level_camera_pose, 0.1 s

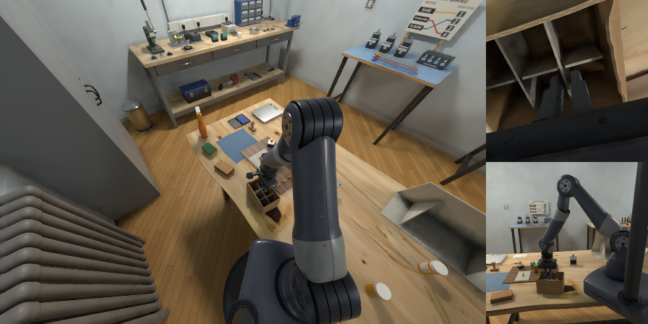R 111 744 404, 0 100 0, -47 0 88, 13. Base. Camera 810, 0 79 61, 100 0 0
R528686351500600500453500588013 B500500500

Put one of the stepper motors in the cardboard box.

R528677351500600500453500588013
